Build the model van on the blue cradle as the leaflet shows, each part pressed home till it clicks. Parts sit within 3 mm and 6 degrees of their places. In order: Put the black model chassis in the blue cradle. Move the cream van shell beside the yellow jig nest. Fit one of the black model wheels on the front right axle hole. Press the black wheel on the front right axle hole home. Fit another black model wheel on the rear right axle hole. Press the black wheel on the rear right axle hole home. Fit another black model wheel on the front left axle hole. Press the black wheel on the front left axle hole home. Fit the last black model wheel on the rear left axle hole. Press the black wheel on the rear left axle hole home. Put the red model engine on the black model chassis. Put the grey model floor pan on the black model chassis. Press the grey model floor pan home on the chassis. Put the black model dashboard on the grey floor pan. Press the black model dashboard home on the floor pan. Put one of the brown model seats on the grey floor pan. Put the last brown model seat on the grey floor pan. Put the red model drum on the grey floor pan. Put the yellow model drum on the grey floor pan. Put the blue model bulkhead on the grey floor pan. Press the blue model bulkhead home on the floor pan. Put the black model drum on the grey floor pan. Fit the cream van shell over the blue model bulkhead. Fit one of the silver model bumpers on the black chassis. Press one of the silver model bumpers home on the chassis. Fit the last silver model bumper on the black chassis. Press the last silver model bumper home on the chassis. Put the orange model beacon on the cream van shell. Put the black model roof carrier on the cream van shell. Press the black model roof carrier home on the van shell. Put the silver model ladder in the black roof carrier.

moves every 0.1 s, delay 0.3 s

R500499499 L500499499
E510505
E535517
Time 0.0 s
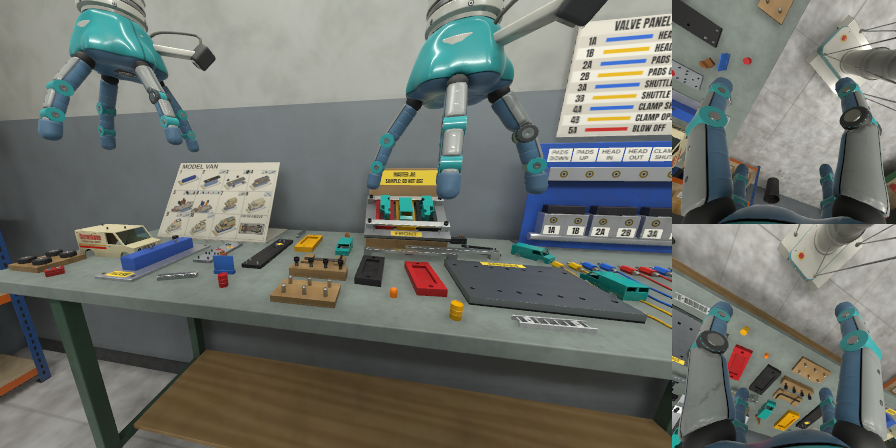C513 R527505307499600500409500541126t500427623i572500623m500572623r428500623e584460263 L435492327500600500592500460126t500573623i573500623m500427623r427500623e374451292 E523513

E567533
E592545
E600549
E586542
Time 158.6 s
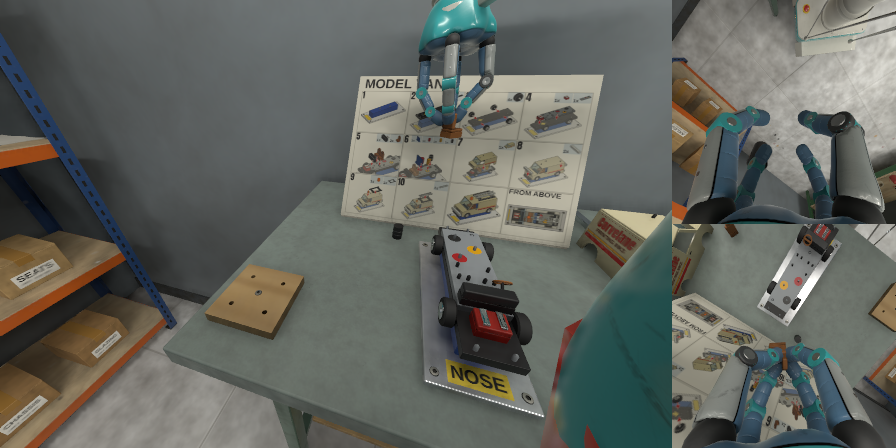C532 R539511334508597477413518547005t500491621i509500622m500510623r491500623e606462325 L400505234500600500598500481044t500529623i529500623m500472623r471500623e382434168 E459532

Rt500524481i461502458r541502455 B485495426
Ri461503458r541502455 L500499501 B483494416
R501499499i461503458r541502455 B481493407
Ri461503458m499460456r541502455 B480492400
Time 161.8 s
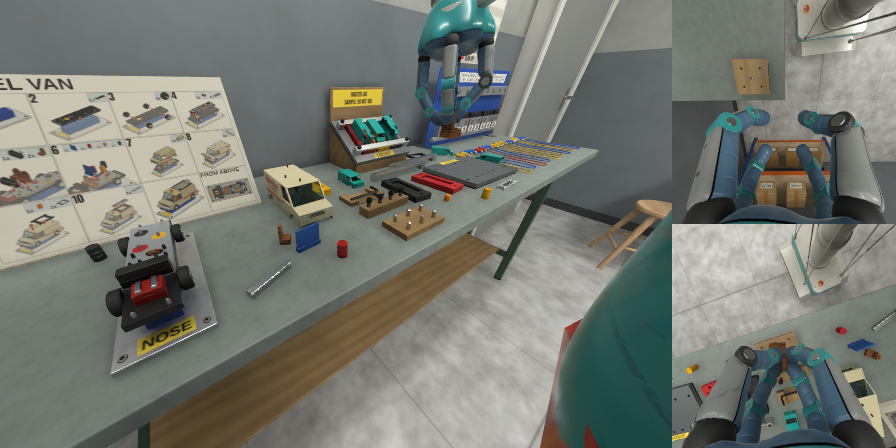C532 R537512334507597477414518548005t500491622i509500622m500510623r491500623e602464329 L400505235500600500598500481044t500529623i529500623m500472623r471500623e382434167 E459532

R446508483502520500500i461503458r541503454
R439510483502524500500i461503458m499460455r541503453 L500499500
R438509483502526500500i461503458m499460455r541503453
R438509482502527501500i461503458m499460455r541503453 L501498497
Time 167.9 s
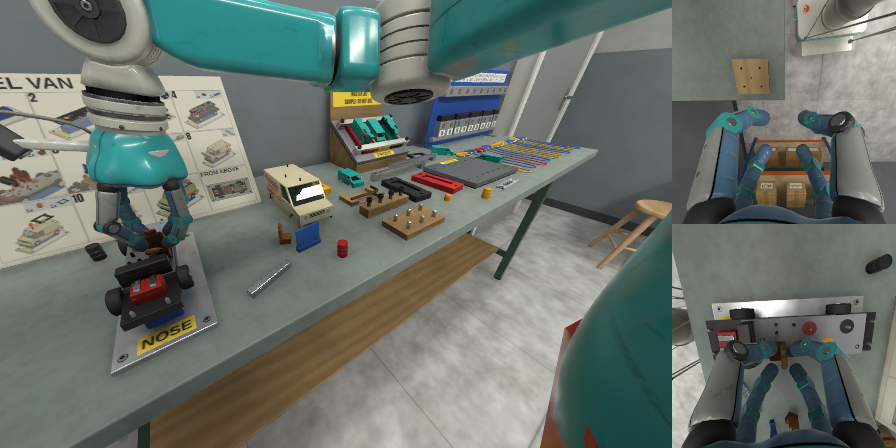C532 R442543307481598492522512597024t500481623i518500623m500518623r481500623e521493331 L400504235500600500598500481044t500529623i529500623m500472623r471500623e382434167 E459532

R520489516503485497500
R524497520504479496500
R525502521504474495500
R526505521504471494500
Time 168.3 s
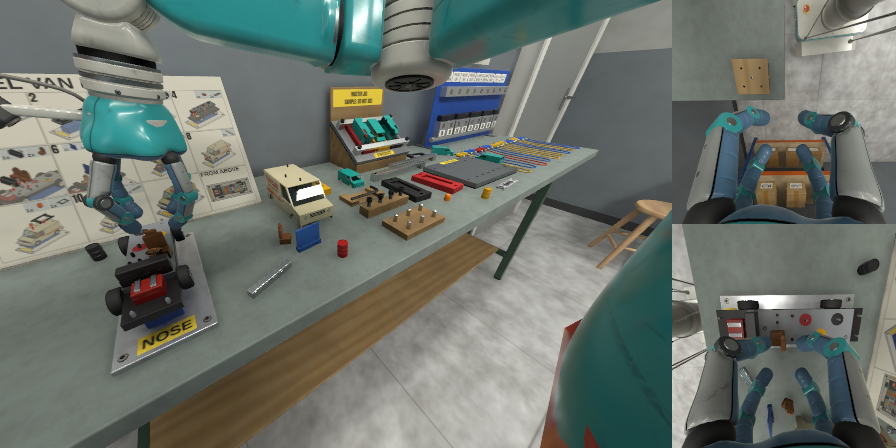C532 R446535311484598493513510599042t500473623i527500623m500528623r472500623e525489334 L400504235500600500598500481044t500529623i529500623m500472623r471500623e382434167 E459532

R526506521504469494500
R526507521503468494500e513494506
R526507521502469493500e515493506
R525508521501470494500
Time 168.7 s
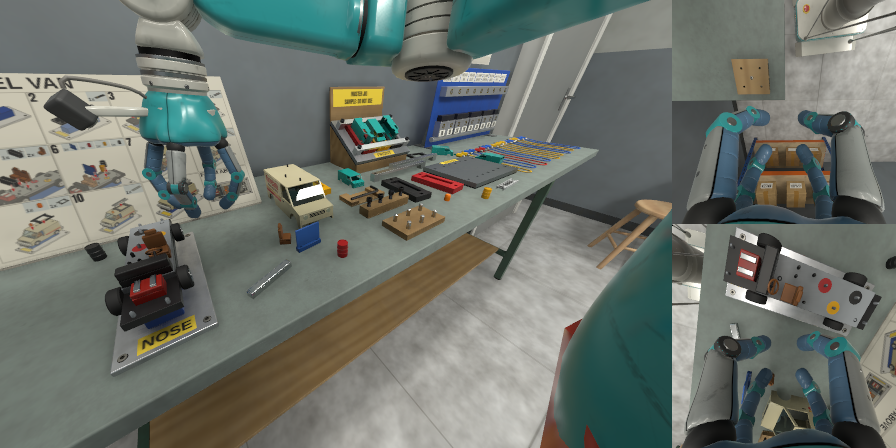C532 R457536320494600494474504597042t500473623i527500623m500528623r472500623e532487337 L400504235500600500598500481044t500529623i529500623m500472623r471500623e382434167 E459532

R523511519500474494500
R521513517500480495500
R515514512500486497500
R508516506500493498500
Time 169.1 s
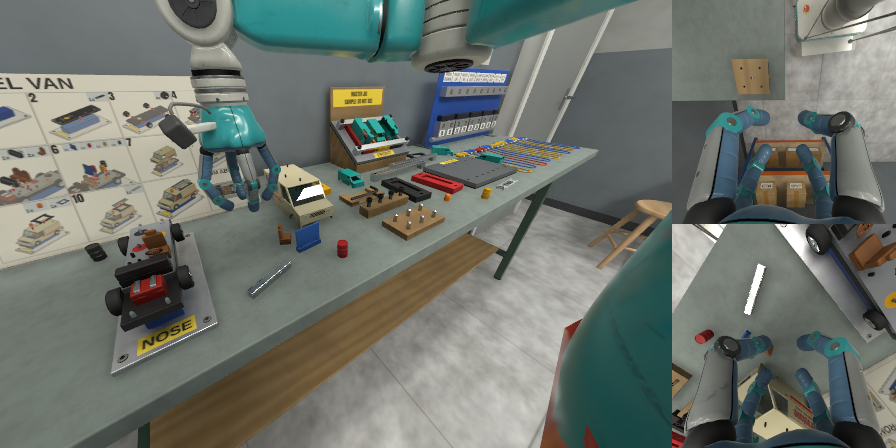C532 R468541329505600496435506575042t500473623i527500623m500528623r472500623e538485340 L400505235500600500598500481044t500529623i529500623m500472623r471500623e382434167 E459532

R503512502500497499500
R501505500
hold
hold
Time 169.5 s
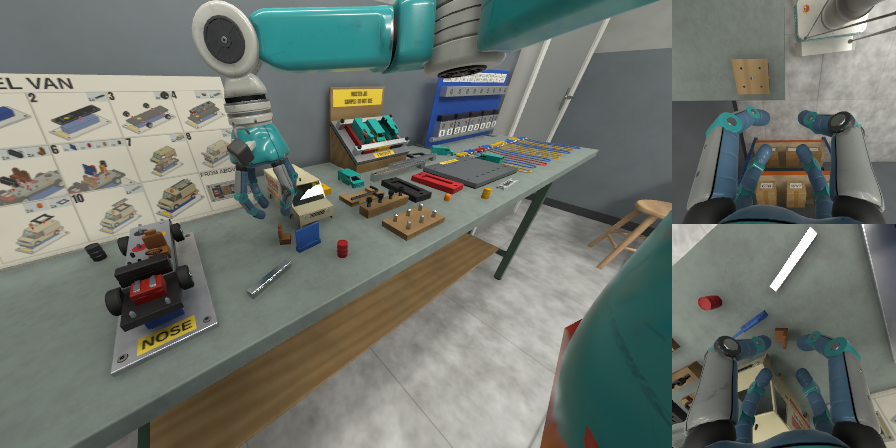C532 R474548334510599497423510563042t500473623i527500623m500528623r472500623e540487340 L401505235500600500598500481044t500529623i529500623m500472623r471500623e382434167 E459532

hold
R501504499t500504500i496500500m500496500r504500500
R502509499
R502513499t500504500i496500500m500496500
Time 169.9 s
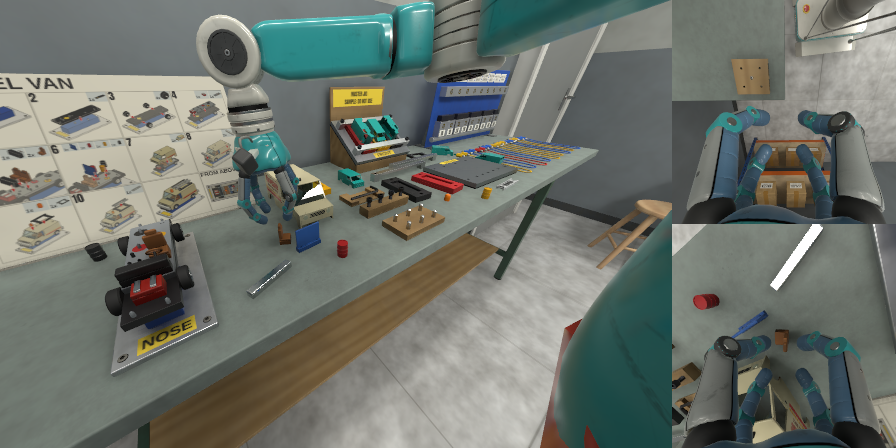C532 R474548334510599497422510562042t500473623i527500623m500528623r472500623e540488340 L400505235500600500598500481044t500529623i529500623m500472623r471500623e382434167 E459532

R501513500t500504500i496500500m500496500r504500500
R500512499t500504500i496500500m500496500r504500500
R500510499t500504500i496500500m500496500r504500500
R500507500t500504500i496500500m500496500r504500500
